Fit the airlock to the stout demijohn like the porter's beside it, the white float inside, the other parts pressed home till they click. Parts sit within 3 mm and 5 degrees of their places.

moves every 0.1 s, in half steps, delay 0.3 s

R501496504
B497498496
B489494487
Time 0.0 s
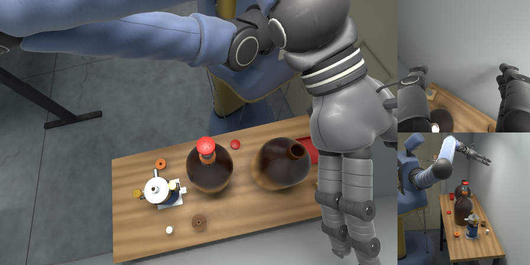C567 R560570253547552428421488440153t500408677i515590678m485590678e413536322

B478489475
B468485463
B458480452
B451477443
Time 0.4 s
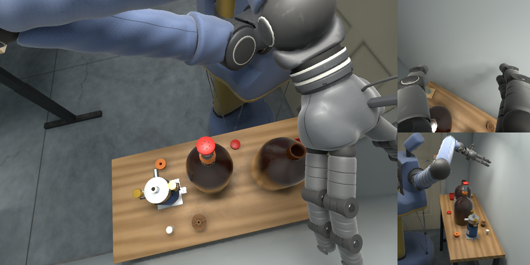C567 R553571254545552427419488442153t500408677i515590678m485590678e410536325

B446474437
R505498502 B442473433
B440473431
B441473432
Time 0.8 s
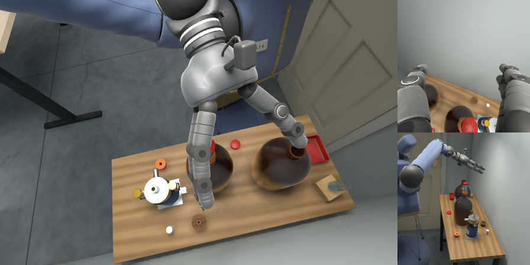C567 R510570269534552421411489455153t500408677i515590678m485590678e382537357

B445474437
B451477444
B458480452
B467484462
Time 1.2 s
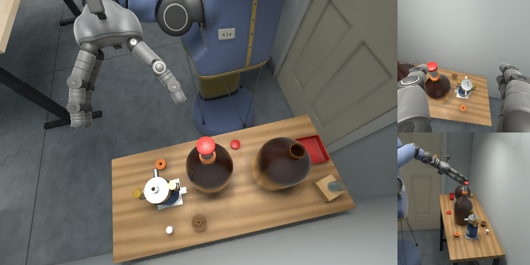C567 R458570299517551416404489474153t500408677i515590678m485590678e350536410

B478489474
B489495487
hold
hold
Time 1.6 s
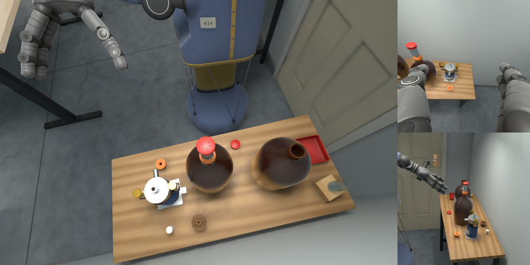C567 R427570324506551414402489486153t500408677i515590678m485590678e335536452

hold
hold
hold
hold
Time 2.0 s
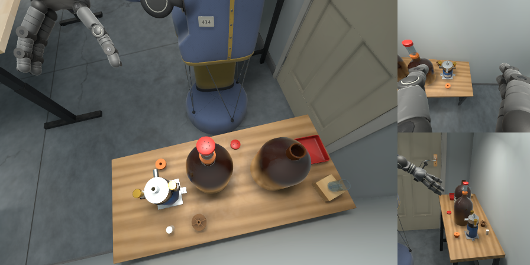C567 R425570325504552415401488488153t500408677i515590678m485590678e333536458

hold
R493502504503500500500t500506500i500494500m500494500
R478508506508500497500t500512500i500488500m500488500
R455516510515500495500t500511500i500489500m500489500
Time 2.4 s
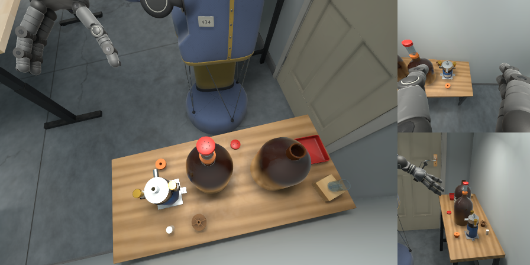C567 R425570325505552414401489488153t500408677i515590678m485590678e332536458

R435524513522502494500t500510499i500490499m500490499
R420534520525500491500t500507499i500490499m500490499
R420542526525498488500t500506500i500489500m500489500
R447534521517498491500t500506500i500488500m500488500
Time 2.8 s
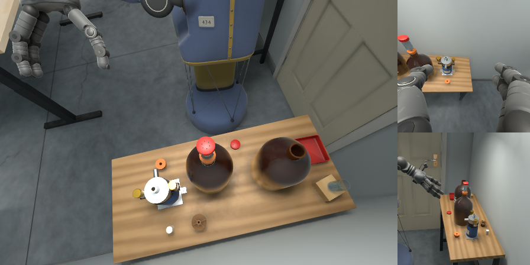C567 R417574326506558419401492487136t500420677i515578679m485578679e329543458

R479516513507500496500t500507500i500487500m500487500
R497506509501500499500t500508500i500488500m500488500
R499504507t500508500i500488500m500488500
R496506507501500499500t500508500i500488500m500488500
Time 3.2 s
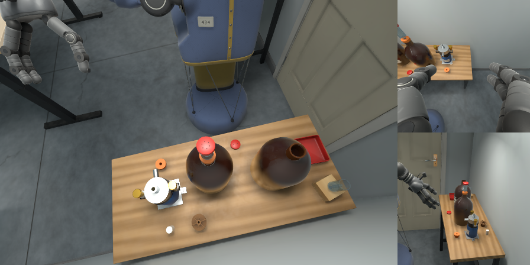C567 R404581330512568428401502485118t500427677i515567678m485567678e319566456

R493506507t500509500i500488500m500488500
R493506507500498497500t500509500i500490500m500490500
R496504507t500510500i500495500m500495500
R497506506500500497500t500509500i500497500m500497500
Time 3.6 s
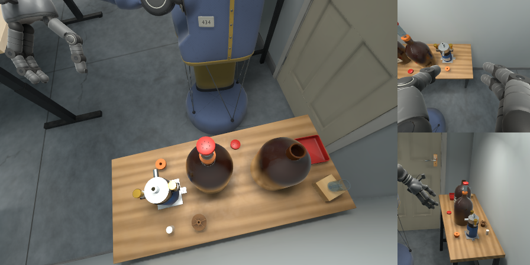C567 R402583332514569429401504484090t500438677i515550678m485550678e317572454

R497504509500500497500t500511500i500498500m500498500e490552479
R496506507t500503500i500495500m500495500e488552486
R494504506500500497500t500513498i500488498m500488498e491544495
R497504506500498497500t500501500i500499500m500499500e493542496
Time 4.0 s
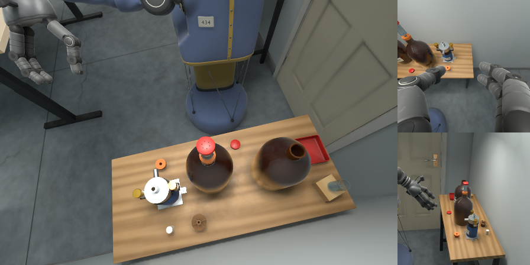C567 R401585333516568428402506483074t500448677i515544678m485544678e315580451

R499504507t500503500i500503500m500503500e491544492
R499504507500498497500e496540493
R497504506e496532504
R497504506500500497500e497528509
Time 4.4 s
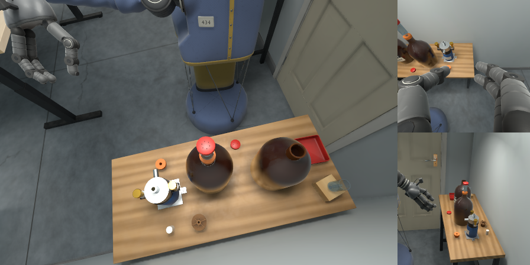C567 R399587334518567428402508482055t500458676i515536677m485536677e314586452

R499504504500500497500e496526516
R500508506498498496500e501510557
R497516509497496492500
R495524514496496490500
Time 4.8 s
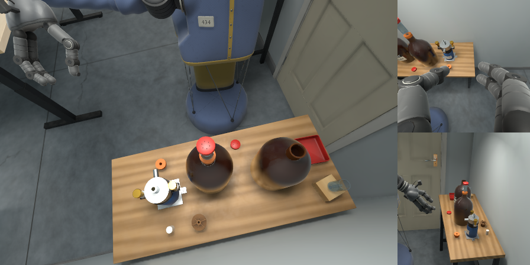C567 R398589335520567429402510482062t500457676i515541678m485541678e313592452

R493526516495496487500
R495530511494496486500
R495534509494496486500
R499548504490494482500
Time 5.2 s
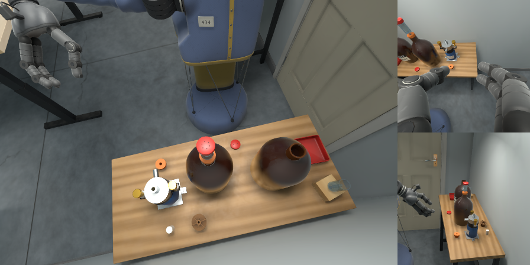C567 R397594337526564428404516479062t500457676i515542678m485542678e314593467

R506564497487494476500e536518622
R512576490484494474500e538508608
R523586475482496475500e522518570
R534592461481498476500e506532522
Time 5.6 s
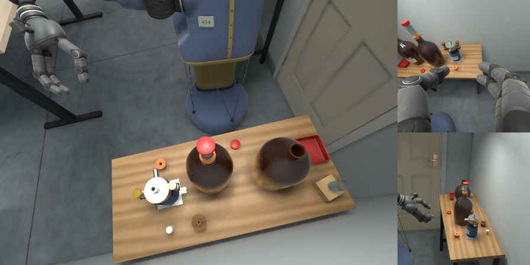C567 R396603337536556426407526474062t500457676i515542678m485542678e318595488

R541592451483500481500
R550586445487500488500
R552580442490502496500
R556574441493502502500
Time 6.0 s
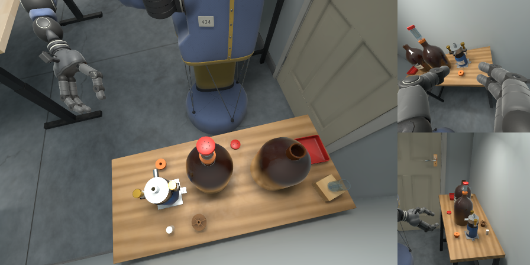C567 R401619332546541422413537468062t500457676i515542678m485542678e322600500

R561570439497502509500
R563564436500502517500
R565560437503502523500
R566554442508500527500
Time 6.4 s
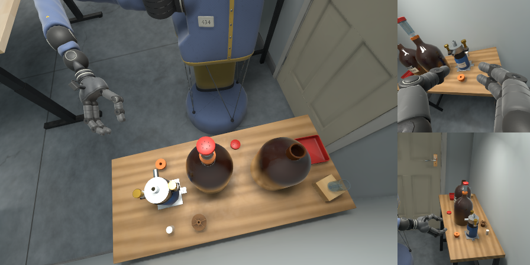C567 R412636320548533419415539465062t500457676i515542678m485542678e316603483

R561546450509500531500
R557538457509500531500
R553534465511500532500
R550532468512498534500
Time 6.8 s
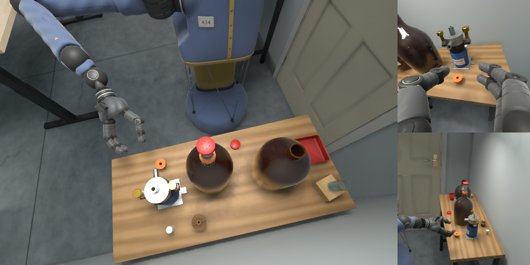C567 R426650306543542420410526465062t500457676i515542678m485542678e312606452

R545528473512498534500e536506352
R541526481514498535500
R535522489512498534500
R531520496511498532500e549482378
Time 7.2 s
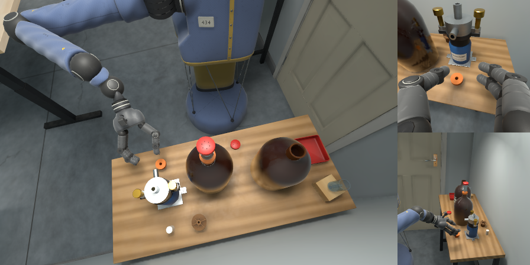C567 R438660297532558425407505465062t500457676i515542678m485542678e315611419

R521514501509498525500e540474411
R511506503506498517500e524482446
R504504504505500510500
hold
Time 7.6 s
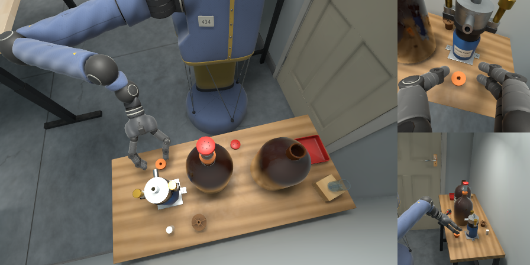C567 R445665294519569430409486462062t500457676i515542678m485542678e325609390

R501496501
hold
hold
hold
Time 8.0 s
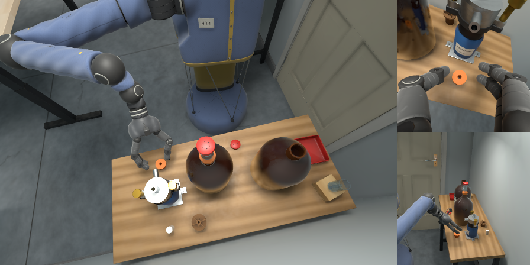C567 R445667294515572432410482461062t500457676i515542678m485542678e329606382

R503496503
R503496506
R503496506
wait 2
R504508501
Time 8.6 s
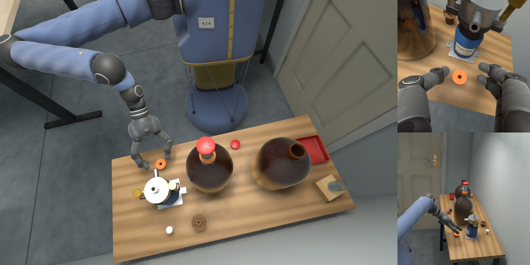C567 R445667295515572432410482461062t500457676i515542678m485542678e329606381

R504522501t500504500i500496500m500496500
R503540500t500505500
R503550500t500505500i500495500m500495500
R504544498t500502500i500499500m500499500
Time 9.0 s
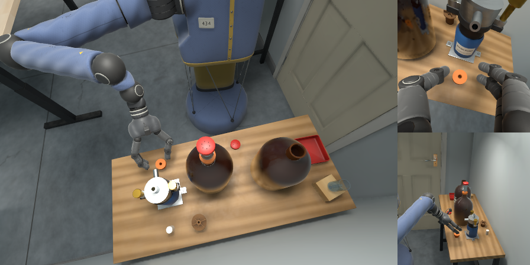C567 R445667295515572432410482461062t500457676i515542678m485542678e329607381

R504532501t500505499i500496500m500496500
R503514503t500502500i500499500m500499500
Rt500505499i500496499m500496499
R503496503t500499500i500500501m500500501
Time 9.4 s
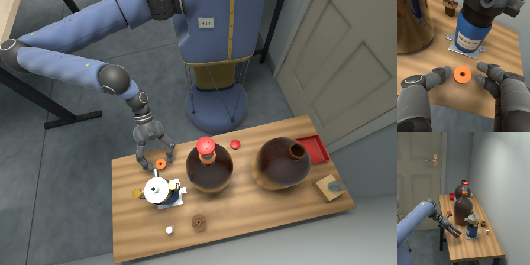C567 R446677294515572432410482461054t500462677i515538678m485538678e329612381

Rt500503500i500497500m500497500
Rt500503501i500496501m500496501
Ri500495500m500495500
Rt500504500i500495500m500495500
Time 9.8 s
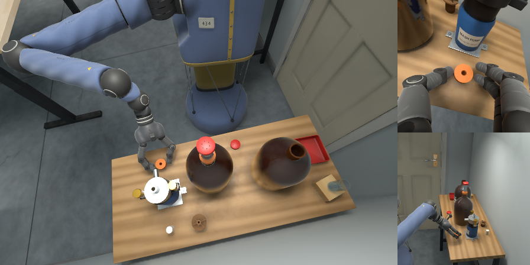C567 R446679294515572432410482461047t500465676i515535677m485535677e329613382

Rt500504500i500495500m500495500
Rt500504499i500497499m500497499
Rt500506498i500496498m500495498
Rt500509497i500495498m500492498
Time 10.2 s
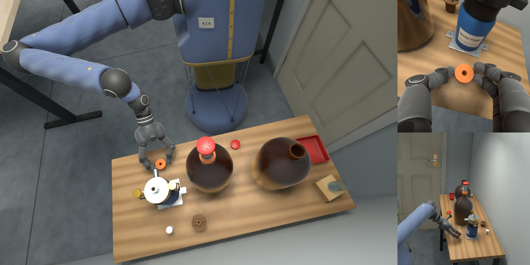C567 R446679294515572432410482461040t500468677i515531678m485531678e329613382

R501496501m500492498
R501488501t500508498i500496500m500491498
R501476501m500490498
R503458503m500489498
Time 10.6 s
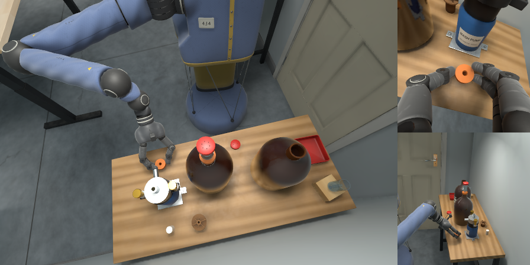C567 R446679294515572432410482461035t500471676i515526677m485530678e329613382

R503448503t500508498
R503454503
R501466501e497484506
R501484501e496488504
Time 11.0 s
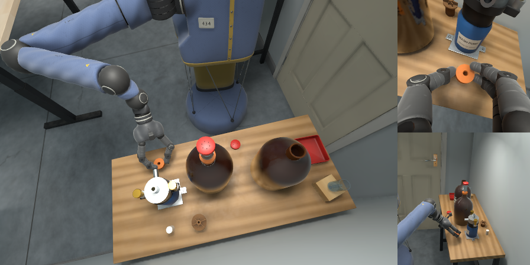C567 R446675294515572432410482461032t500472676i515522676m485531678e329611381

hold
Rt500506499m500488497
R501496501
R503494503t500505499
